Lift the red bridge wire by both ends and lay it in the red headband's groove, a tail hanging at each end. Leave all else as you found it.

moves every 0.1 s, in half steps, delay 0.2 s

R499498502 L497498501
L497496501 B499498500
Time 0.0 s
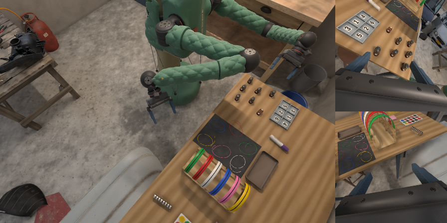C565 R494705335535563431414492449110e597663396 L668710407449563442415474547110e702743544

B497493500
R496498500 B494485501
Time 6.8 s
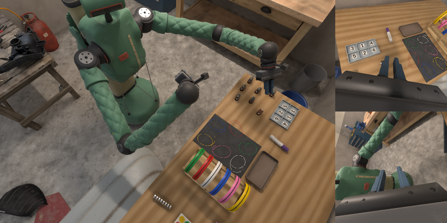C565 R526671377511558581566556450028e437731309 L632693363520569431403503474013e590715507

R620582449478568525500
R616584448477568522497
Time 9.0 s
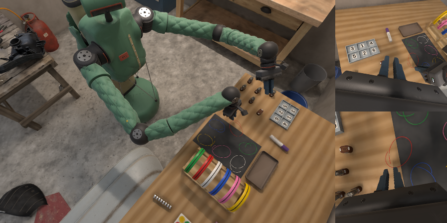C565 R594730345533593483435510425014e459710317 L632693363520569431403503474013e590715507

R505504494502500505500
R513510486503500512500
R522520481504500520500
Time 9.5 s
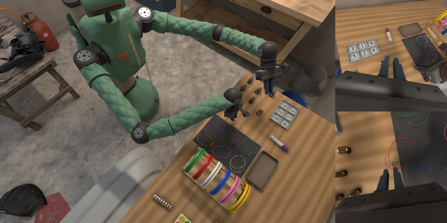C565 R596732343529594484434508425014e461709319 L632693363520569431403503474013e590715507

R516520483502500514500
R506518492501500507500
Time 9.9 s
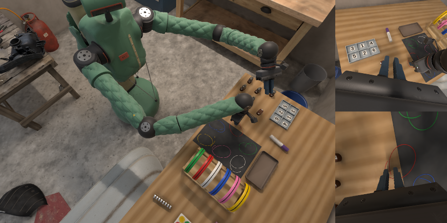C565 R601738339515598487434501425014e469707326 L632693363520569431403503474013e590715507

R498506499
L498498499
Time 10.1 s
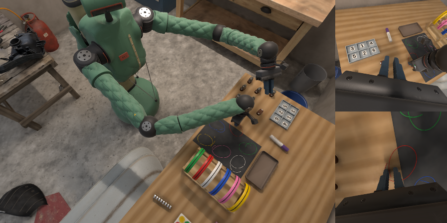C565 R601740338514598487434500425014e470708326 L632693362520569431403503474013e590714507

hold
R499508502
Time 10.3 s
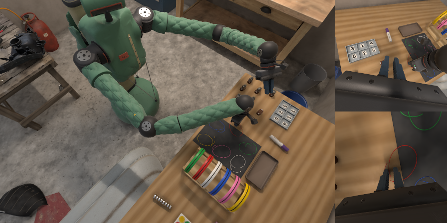C565 R601740338515598487434500425014e470708327 L632692363520569431403503474013e590714507

hold
R499508502500500500486
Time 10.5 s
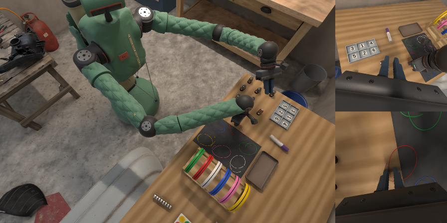C565 R601740338515598487434500425014e470708327 L632693363520569431403503474013e590715507

hold
hold
hold
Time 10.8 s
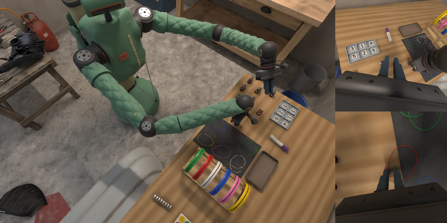C565 R601740338514598487434500425014e470708327 L632693362520569431403503474013e590715507

R496504498 L496498498
R495490496496494498500 L493500497502500501500
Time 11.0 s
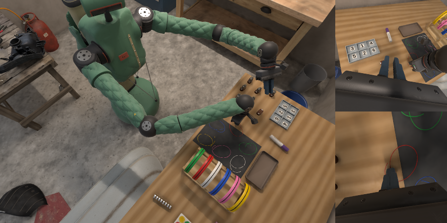C565 R601740338515598487434500425000e470708327 L632693363520569431403503474013e590715507

R493472490493484497500 L485504493504500500500
R490448482485470493500 L476512489506500501500
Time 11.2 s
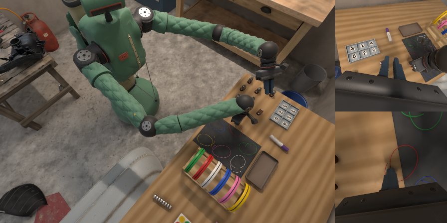C565 R601740338514598487434500425000e470708327 L632693362520569431403503474013e590715507

R489436475480460491500 L471518487508500502500
R488442473478454490500 L470524484510500502500
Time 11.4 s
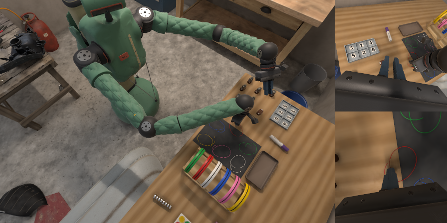C565 R601738337516598486438499421000e469706325 L631694362520570432403503474013e590715506

R487452470476450489500 L471528482511500505500
R486458467475446488500 L469532481511500505500
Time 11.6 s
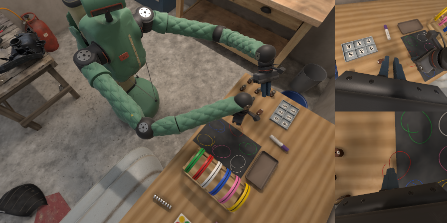C565 R600731335522596481450494413000e466703322 L628697360519572434403503475013e590715505

R486462467475448488500 L469530481512500503500
R487462470476450489500 L470530484512500503500
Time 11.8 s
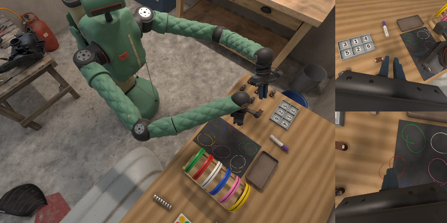C565 R599726332529593478467488406000e462700318 L625700358518575437403502475013e589715502

R486462467475448488500 L470530484512500503500
R485464467475446487500 L468532483512500503500
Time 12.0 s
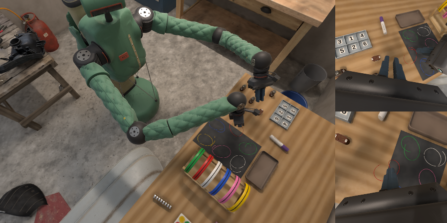C565 R598722328537589475485479403000e456698314 L622704356517578440403502475013e589715500

R484466468477448487500 L467534481512500503500
R483466466476448489500 L465544480514500504500
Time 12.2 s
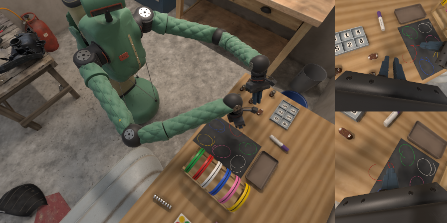C565 R597719325546585475503470405000e451697310 L619707355516581444403502475013e589716498

R484466464475448488500 L464550477515500505500
R483470461476448489500 L459560475517500506500
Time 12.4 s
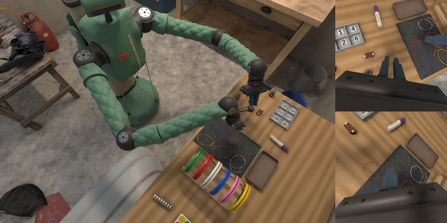C565 R595715321554581477520461410000e444696307 L616711353515583447403502475013e588716495

R483472461476450489500 L454566475519500506500
R484478468480460491500 L462558478517500506500
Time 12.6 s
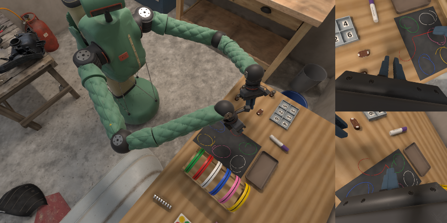C565 R594712317561577481535452420000e439696303 L612717350514587452403502475013e588717492

R488486479488472492500 L474538486512500503500e488520459
R495490491495486496500 L485520493
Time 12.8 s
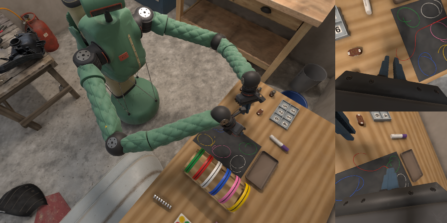C565 R592709313567573486547444432000e433696301 L608725347512590458403501475013e586719488

R499494497498496499500
R498494504
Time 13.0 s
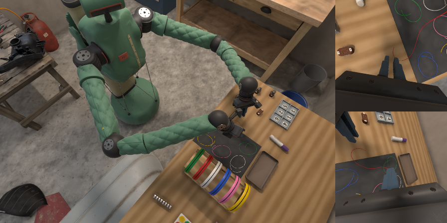C565 R591708311570570490553439441000e430697299 L605729346511592463403501475013e586720485

L498496504
R497498501
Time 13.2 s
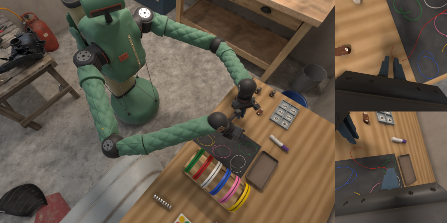C565 R591708310571570491554439442000e430697299 L604731345511592463403501475013e585721484

hold
hold
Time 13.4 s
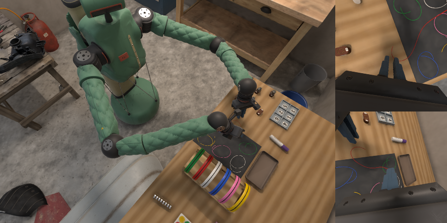C565 R590707310571570491554439442000e429697299 L604730345510592463403501475013e585721484

L499496502
hold
hold
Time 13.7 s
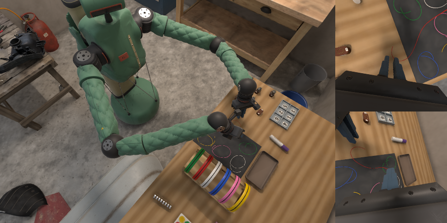C565 R591708310571570491554439442000e429697299 L604731345510592463403501475013e585721484

hold
L502504492506500501500
L504512482514500504500
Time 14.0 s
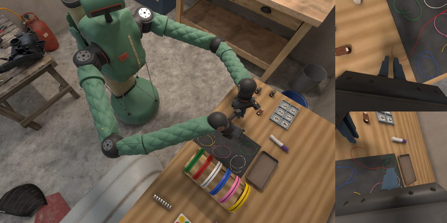C565 R591708310571570491554439442000e429697299 L604730345510592463403501475013e585721484

L505518469519500506500
L508520464521500507500
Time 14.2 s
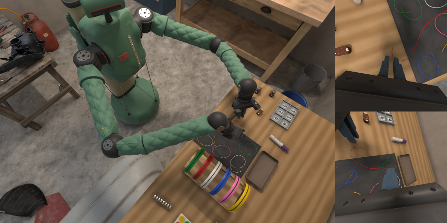C565 R591708310571570491554439442000e429697299 L605731345510593465403501475013e585720483

L506520468518500504500
L503518479514500502500
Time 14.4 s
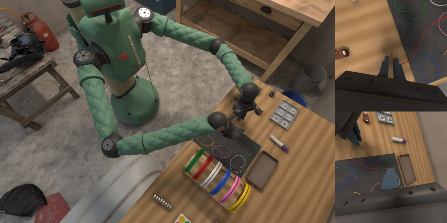C565 R591708310571570491554439442000e429697299 L605733342508595471403500475013e584719477

L502516490
L501514498502500501500
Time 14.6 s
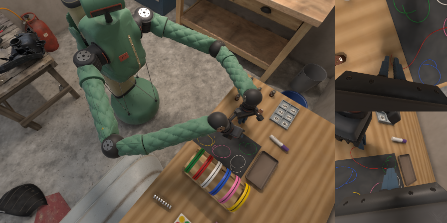C565 R591708310571570491554439442000e429697299 L606736338506597478403500475013e582716470

L501512503
L499506502
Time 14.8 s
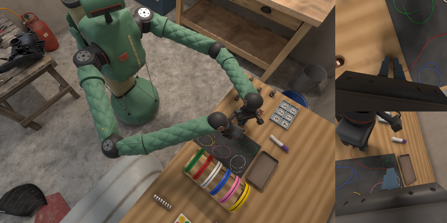C565 R591708310571570491554439442000e429697299 L607738336505598482403500475013e581716467

L499504502
hold
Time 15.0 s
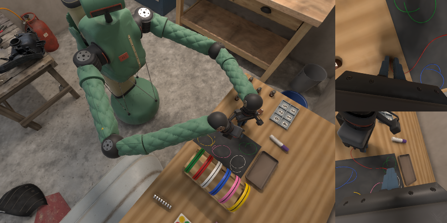C565 R590708310571570491554439442000e429697299 L607740336505598482403500475013e581717467

hold
L497504501500500500487
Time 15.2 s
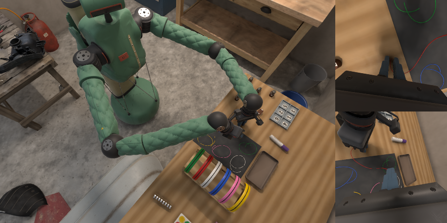C565 R590707310571570491554439442000e429697299 L607740336505598482403500475013e581717467

hold
hold
hold
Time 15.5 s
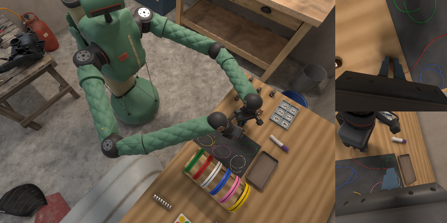C565 R590708310571570491554439442000e429697299 L607740336505598482403500475013e581717467

R499494502 L502494501
R499490502 L502478501
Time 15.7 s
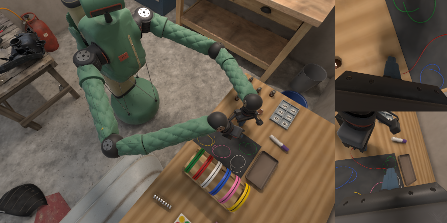C565 R590708310571570491554439442000e429697299 L606740336505598482403500475000e581717467

R499484502 L501454503496492500500
R497476503498498499500 L499430506489476504500
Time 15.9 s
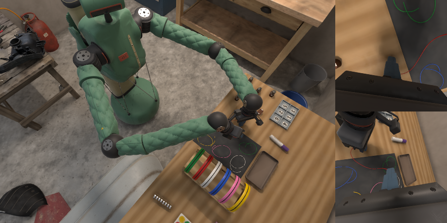C565 R590708310571570491554439442000e429697299 L607740336505598482403500475000e581716467

R495470502 L504424511484462506500
R496470500497498501500 L507432510481456509500
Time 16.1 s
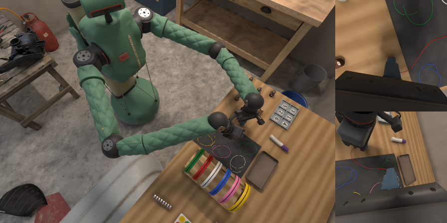C565 R591707310571570491554439442000e430697299 L607736336505598481404500473000e581715467

R496472498497498501500 L507438508478450510500
R496474498497498501500 L507442510478450510500
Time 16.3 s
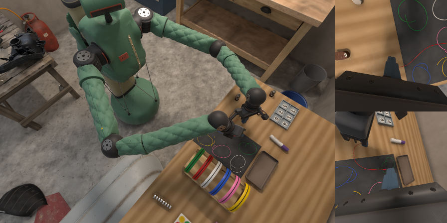C565 R590704310571570491554438443000e429696299 L607728337506597476408496461000e582713469

R495476498497498501500 L506444511479450508500
R494474499497496501500 L506444511479450508500e499514506
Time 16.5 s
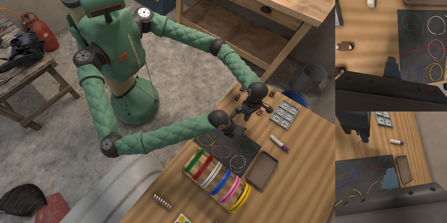C565 R590701310571570491555438444000e430694299 L608721338507595470417488445000e583713471

R492474498 L504446511478450510500
R489474495497498501500 L504448511478450510500
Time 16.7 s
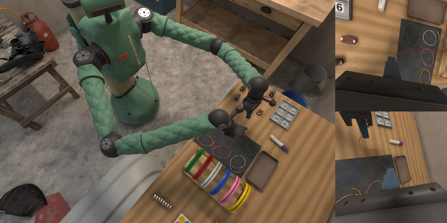C565 R590699309570570491555437445000e430693299 L609716339510593464429481432000e584713474

R483472494496498500500 L504446511479448508500
R478470494 L501446512479448508500
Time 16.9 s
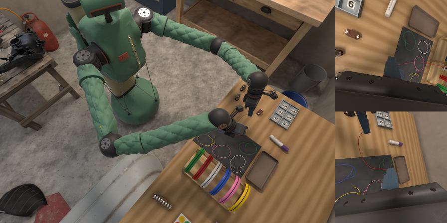C565 R589696309570571491556437446000e429691299 L610710340514590459444473422000e584715475

R475474493497498501500 L499450511479450508500
R471474491497496501500 L498452510476450509500
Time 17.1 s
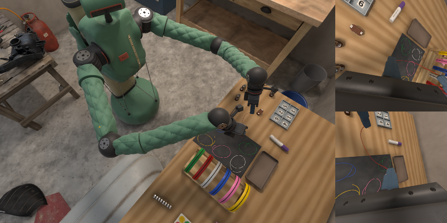C565 R587693308570571491557437448000e428690299 L611705341520587455462464415000e584715477

R467474489 L497456512479450508500
R464474488497498501500 L497456512479448508500
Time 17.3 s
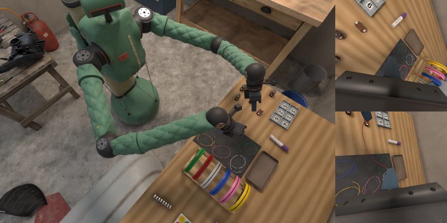C565 R585691307570571491557436449000e426689298 L611699342526584452480456412000e585715478

R461474489497496501500 L495456511478450510500
R460474491 L495458511478450510500
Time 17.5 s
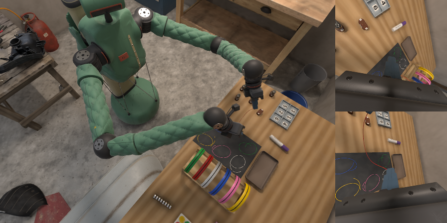C565 R582688306570571491558436450000e423688297 L611695343532581451497449414000e585715478

R461474489497498501500 L495458511479448508500
R461474489497498501500 L495458511479448508500
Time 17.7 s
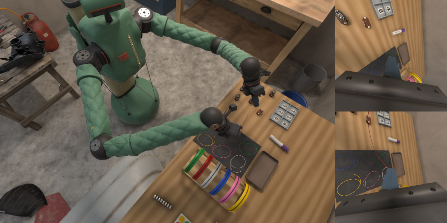C565 R578686305570571491559436451000e420687296 L611690344539578451515442420000e584715477

R465476490497498501500 L495464511481456507500e498484486
R472482494 L496472509485468504500e502476495
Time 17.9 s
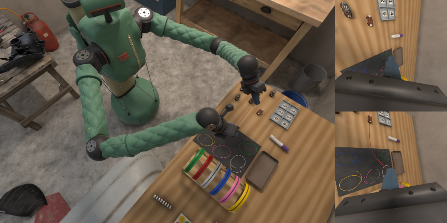C565 R573684303570571491559435452000e416686295 L610686345545576453532437429000e584715475

R484486497 L498478508490480502500e501484494
R495494502500498500500 L500492504497492503500
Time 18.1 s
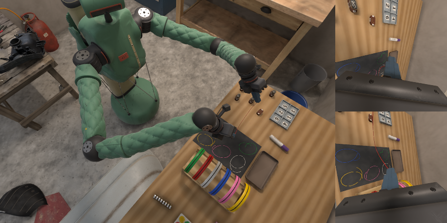C565 R570681302570571491560435453000e413685294 L610683346551574456545433441000e584713474

L501496503
hold
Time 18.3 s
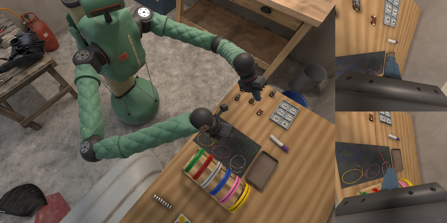C565 R567680301570571491560435453000e412685293 L609680347554573457550432447000e584711474

hold
hold
